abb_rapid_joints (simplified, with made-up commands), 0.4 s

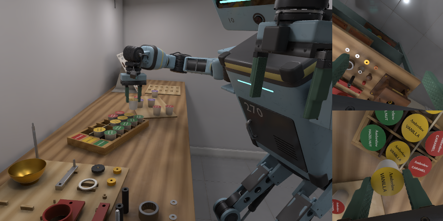R joints 108 72 -66 103 -92 101 -61, 479 -435 121, 0 -1 -100, 100 2 0, 44. L joints 18 127 42 114 132 -94 44, 385 311 327, 0 0 -100, 0 100 0, 110. Torso joints 339. Base. Camera 693 600 421, -33 -89 -31, -94 33 5
T_ROB_R: MoveAbsJ [107.7,72.0,-66.3,103.5,-92.3,101.4,-61.0], v10, fine, tool0;
T_ROB_R: g_MoveTo 44.5;
T_ROB_L: MoveAbsJ [17.6,126.9,41.6,114.3,132.0,-93.7,43.9], v10, fine, tool0;
T_ROB_L: g_MoveTo 110.0;
Set_torso [339.5];
Set_base [0.0,0.0,0.0];

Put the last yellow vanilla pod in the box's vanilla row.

T_ROB_R: MoveAbsJ [110.7,55.1,-67.8,91.9,-96.6,103.4,-56.6], v300, fine, tool0;
T_ROB_R: g_MoveTo 41.7;
T_ROB_L: MoveAbsJ [17.6,126.9,41.6,114.2,132.0,-93.8,43.9], v10, fine, tool0;
